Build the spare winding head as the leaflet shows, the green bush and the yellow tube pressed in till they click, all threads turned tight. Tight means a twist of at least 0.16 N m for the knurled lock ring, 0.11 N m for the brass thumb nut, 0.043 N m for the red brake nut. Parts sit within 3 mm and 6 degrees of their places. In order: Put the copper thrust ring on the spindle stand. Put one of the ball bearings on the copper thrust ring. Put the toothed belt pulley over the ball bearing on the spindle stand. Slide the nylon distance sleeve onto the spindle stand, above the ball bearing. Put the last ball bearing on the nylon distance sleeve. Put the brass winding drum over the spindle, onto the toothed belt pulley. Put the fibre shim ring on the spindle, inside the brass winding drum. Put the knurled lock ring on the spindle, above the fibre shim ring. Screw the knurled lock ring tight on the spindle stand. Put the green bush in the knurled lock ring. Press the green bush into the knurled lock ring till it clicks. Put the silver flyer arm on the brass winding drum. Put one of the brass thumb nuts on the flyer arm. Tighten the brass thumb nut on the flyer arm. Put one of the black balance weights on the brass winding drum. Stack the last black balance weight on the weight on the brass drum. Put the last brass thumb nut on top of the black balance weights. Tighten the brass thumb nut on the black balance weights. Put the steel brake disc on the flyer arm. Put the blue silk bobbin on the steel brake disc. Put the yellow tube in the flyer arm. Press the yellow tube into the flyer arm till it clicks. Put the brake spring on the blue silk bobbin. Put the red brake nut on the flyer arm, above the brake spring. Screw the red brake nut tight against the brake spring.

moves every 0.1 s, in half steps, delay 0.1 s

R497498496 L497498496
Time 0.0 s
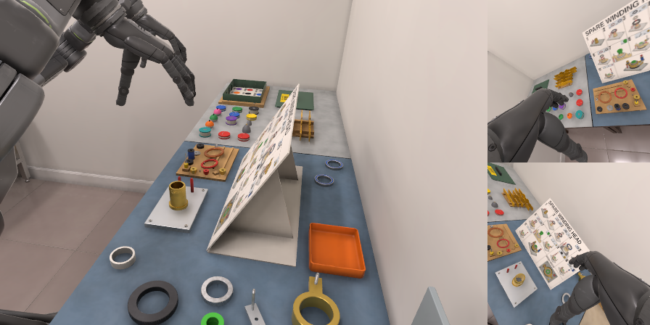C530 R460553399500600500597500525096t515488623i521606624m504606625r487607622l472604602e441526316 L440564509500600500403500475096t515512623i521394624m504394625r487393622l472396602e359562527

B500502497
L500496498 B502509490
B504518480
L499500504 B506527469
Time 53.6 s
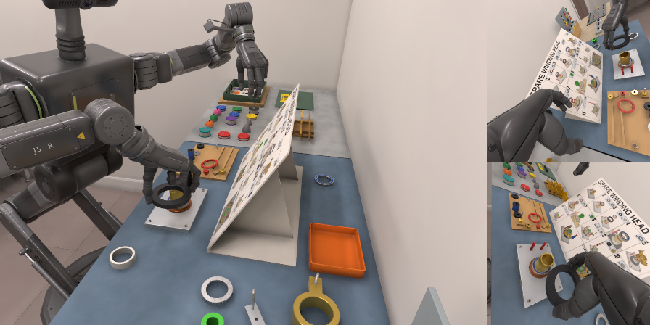C530 R461608406500600500583500556081t515499625i524595626m506595625r490542556l478542551e381566344 L504579496500600500457500590063t515493624i524415625m506414625r490460566l478461560e474570581

R496498558502490500500
R497502547502492500500
R497504539500492500500
R497508527500494500500
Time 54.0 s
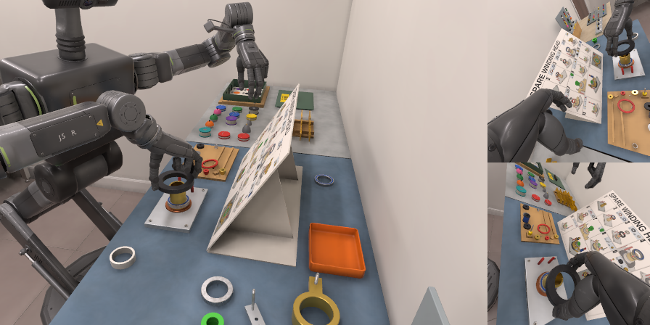C530 R461608419500600500578500562081t515499625i524595626m506595625r490542556l478542551e389564346 L504579496500600500457500590063t515493624i524415625m506414625r490460566l478461560e474569582

R497512517
R497510507
R496504503
hold
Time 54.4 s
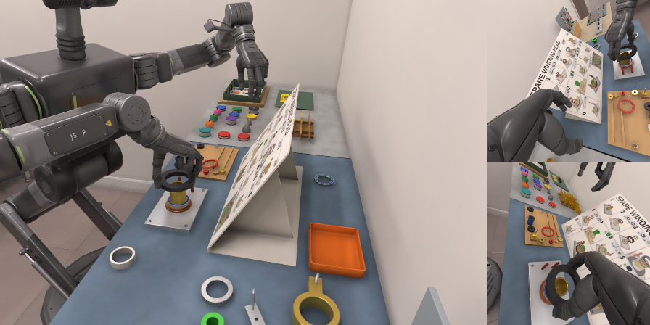C530 R462611423500600500577500564081t515499625i524595626m506595625r490542556l478542551e392565347 L504579496500600500457500590063t515493624i524415625m506414625r490460566l478461560e474569582

hold
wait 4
R497498496
hold
hold
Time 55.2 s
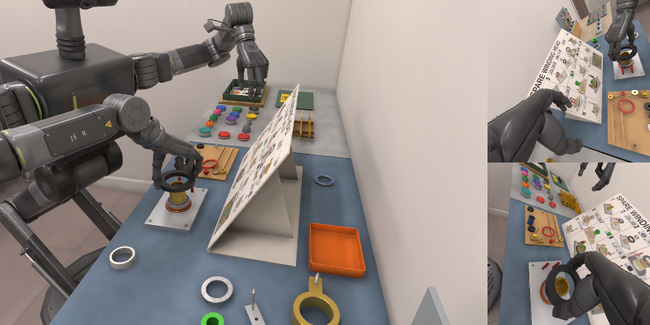C530 R461611423500600500577500564081t515499625i524595626m506595625r490542556l478542551e392565347 L504579496500600500457500590063t515493624i524415625m506414625r490460566l478461560e474569582

hold
hold
R496496501
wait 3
R498500498
R498502500
R498504500
R498506500
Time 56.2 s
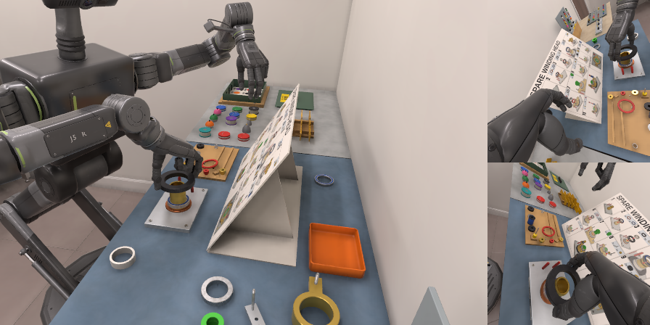C530 R461611423500600500577500564081t515499625i524595626m506595625r490542556l478542551e392565347 L504579496500600500457500590063t515493624i524415625m506414625r490460566l478461560e474569582

R498508498
R496510499
R496510499
R496508499
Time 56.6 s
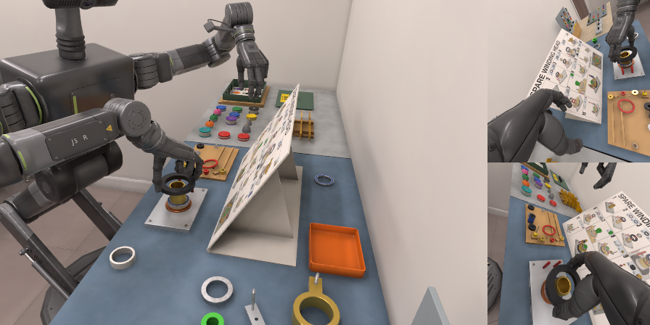C530 R461613423500600500577500564081t515499625i524595626m506595625r490542556l478542551e392567347 L504579496500600500457500590063t515493624i524415625m506414625r490460566l478461560e474569582

R498508500
R498508500
R498510500
R498508498
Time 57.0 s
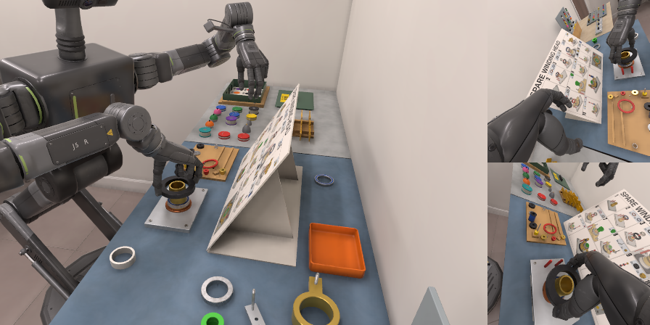C530 R461616423500600500577500564081t515499625i524595626m506595625r490542556l478542551e392568347 L504579496500600500457500590063t515493624i524415625m506414625r490460566l478461560e474569582

R498508498
R498508498
R496510501
R496510501
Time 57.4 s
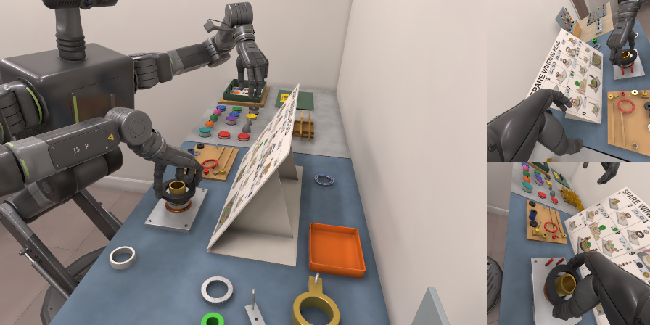C530 R461618423500600500577500564081t515499625i524595626m506595625r490542556l478542551e392569347 L504579496500600500457500590063t515493624i524415625m506414625r490460566l478461560e474569582

R498508500
R498508498
R498508498e500498500
R496508499
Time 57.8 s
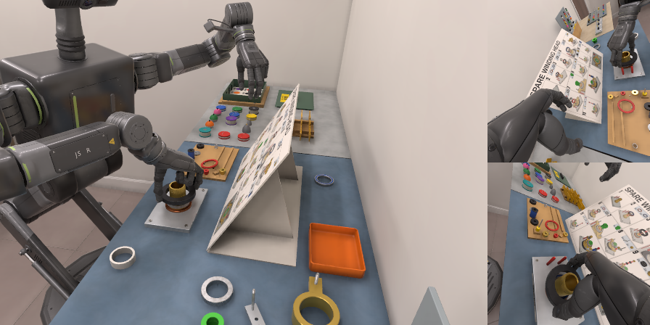C530 R461620423500600500577500564081t515499625i524595626m506595625r490542556l478542551e392570347 L504579496500600500457500590063t515493624i524415625m506414625r490460566l478461560e474569582

R498508500
R498508500
R498510498
R498508498
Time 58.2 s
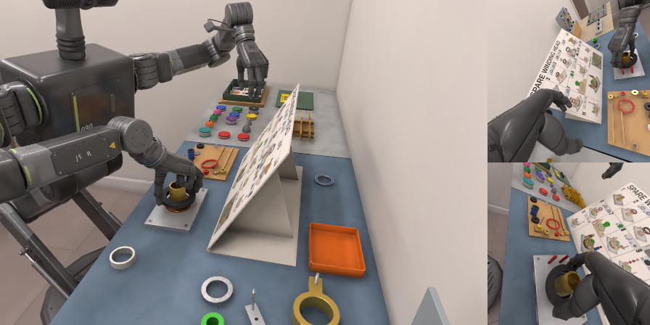C530 R461623423500600500577500564081t515499625i524595626m506595625r490542556l478542551e393571347 L504579496500600500457500590063t515493624i524415625m506414625r490460566l478461560e474569582

R498508498
R496508501
R496508501
hold
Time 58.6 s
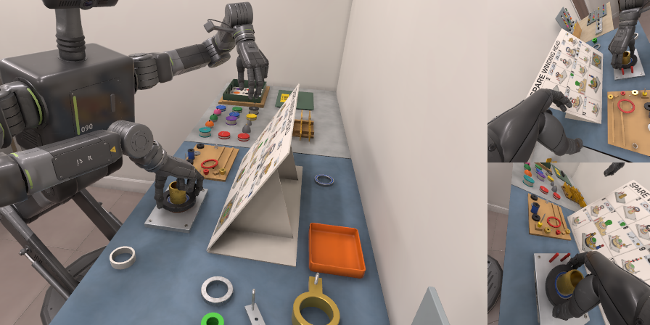C530 R461625423500600500577500564081t515499625i524595626m506595625r490542556l478542551e393572347 L504579496500600500457500590063t515493624i524415625m506414625r490460566l478461560e474569582

hold
hold
Rt501508501i500496500m500496500
Rt499500500i500499500m500499500
Rt500499500i500501500m500501500
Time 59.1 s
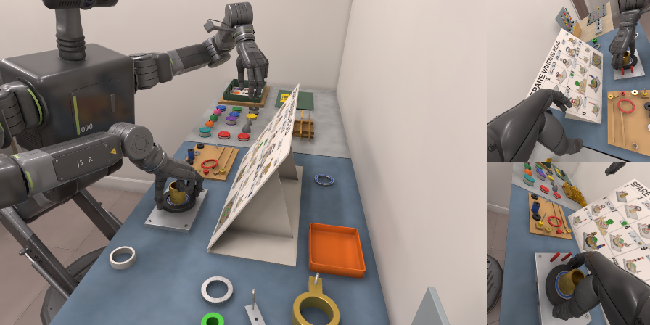C530 R461626423500600500577500564082t515498625i524595625m506595625r490542556l478542551e393572347 L504579496500600500457500590063t515493624i524415625m506414625r490460566l478461560e474569582

Rt500499500i500502500m500502500
Rt500499500i500502500m500503500
Rt500498500i500503500m500503500
Rt500496500i500504500m500504500r500500503l501498502
Rr500499504l500499503
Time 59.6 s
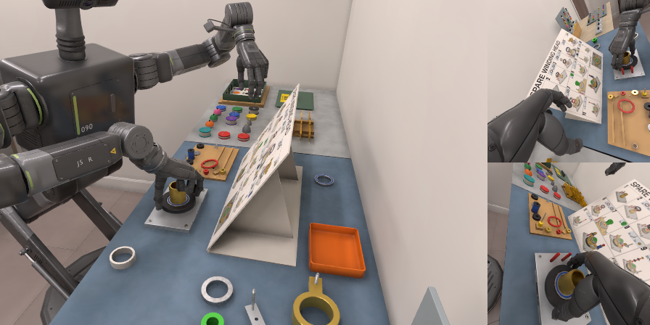C530 R461626423500600500577500564088t515495624i524598625m506599625r490542556l478542551e393572347 L504579496500600500457500590063t515493624i524415625m506414625r490460566l478461560e474569582

Rr500497504l500498506
Rr500499505
Rr500499505l500500503
Rr500500506l501500502
